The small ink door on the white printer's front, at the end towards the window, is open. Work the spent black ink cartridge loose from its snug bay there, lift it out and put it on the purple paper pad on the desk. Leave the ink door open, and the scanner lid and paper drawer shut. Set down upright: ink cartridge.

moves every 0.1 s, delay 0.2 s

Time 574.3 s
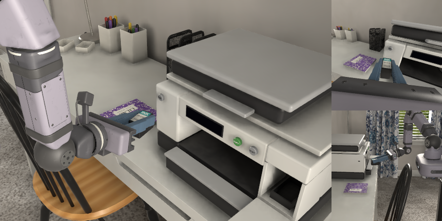C532 R485614428551527582585499447031e442519371

R489515548500497500500
R493516548500497500500
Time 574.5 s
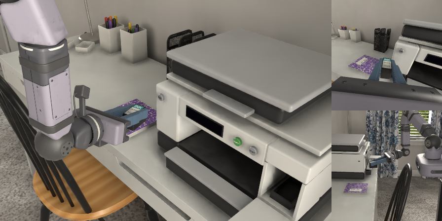C532 R480616438548527583587499450031e444521379

R494517548500497500500
R495517547500497500500
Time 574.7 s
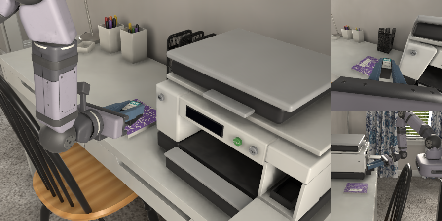C532 R477620449546527584588499452031e447524389

R495517547500498500500
R495517546500498500500
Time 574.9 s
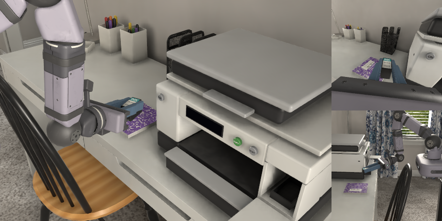C532 R476623459544527586589499454031e447528399

R495519541500498500500
R496520532500498500500
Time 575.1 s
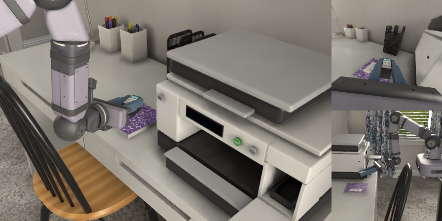C532 R475627469543527586590499456031e446531409

R498520518
R499517505
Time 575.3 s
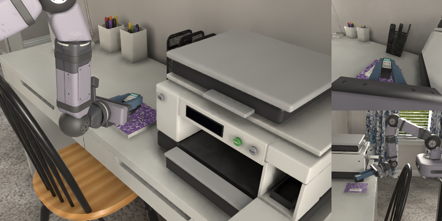C532 R474631479541527587590499457031e445535417

R500512499
R500508499
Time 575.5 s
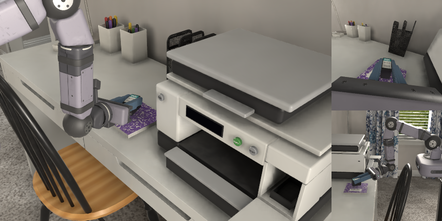C532 R473635483540527587591499458031e444540421

R500505500
hold
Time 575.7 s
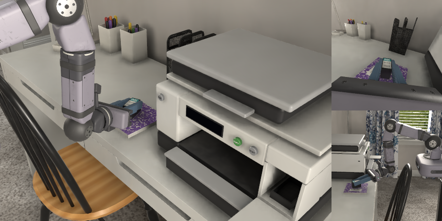C532 R473638483540527587591499458031e445543422

hold
R500501500500500500529
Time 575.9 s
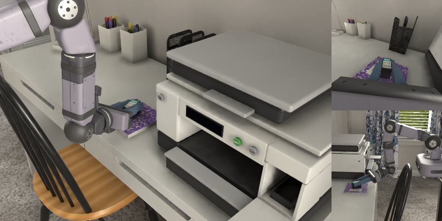C532 R473639483540527588591499458031e445544422

hold
hold
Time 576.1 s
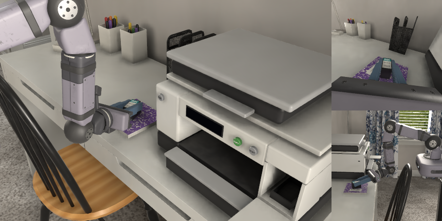C532 R473639483540527587591499458031e445544422

hold
R500497498499500500500
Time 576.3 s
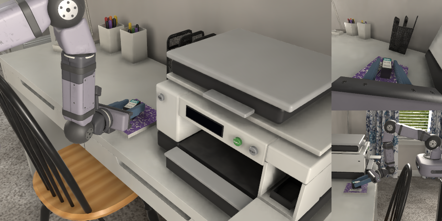C532 R473639483540527587591500458060e445544422

R499492494499500501500
R498485489498500501500
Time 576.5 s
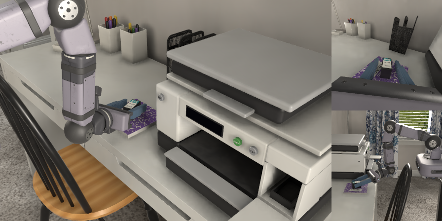C532 R473639483540527587591499458060e445544422

R497480485497500502500
R496476481495500503500
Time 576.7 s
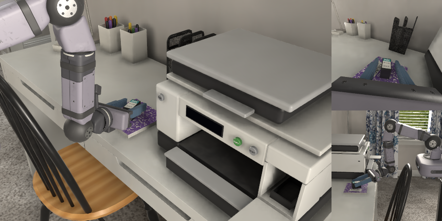C532 R473638482540528587591500458060e445542421

R495474478491500505500
R494475477488500506500
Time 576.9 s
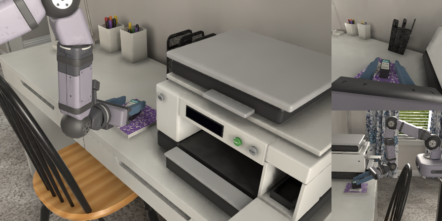C532 R472634479540530587591500458060e444536418

R494478477486500507500
R495482479486499507500
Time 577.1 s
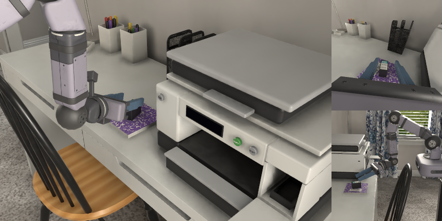C532 R471628474539537584591500458060e441526413

R497484481488500506500
R497488485490500504500
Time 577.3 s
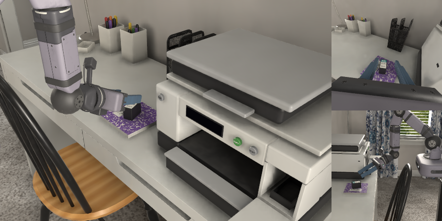C532 R470623470537547580591500458060e434514408

R498492490493500503500
R499496495496500502500
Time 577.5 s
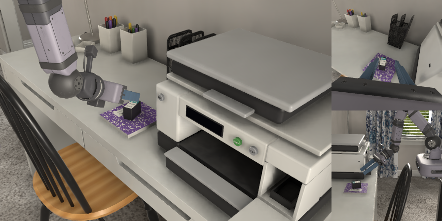C532 R469620465535555576591501458060e426507403

R500498498
hold
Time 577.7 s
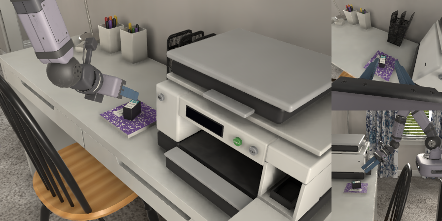C532 R469618463533560572591500458060e422503401

hold
hold
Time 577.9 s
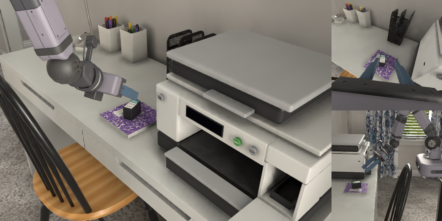C532 R469617462533562571591500458060e420502400

hold
hold
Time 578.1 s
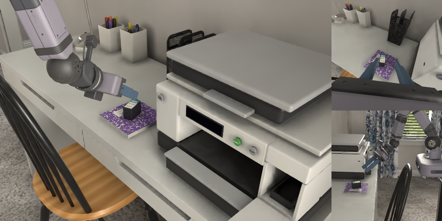C532 R469617462533562571591500458060e420502400

hold
hold
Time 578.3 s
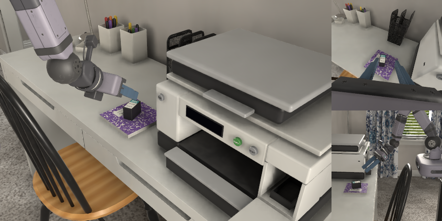C532 R469617462533562572591500458060e420502400

hold
hold
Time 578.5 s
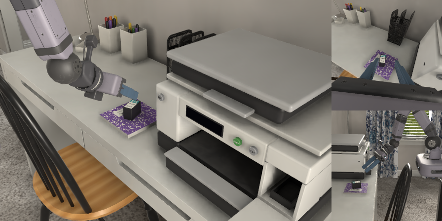C532 R469617462533562572591500458060e420502400

hold
hold
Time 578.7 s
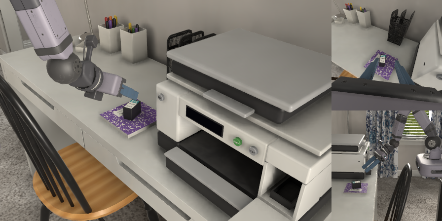C532 R469617462533562572591500458060e420502400

done
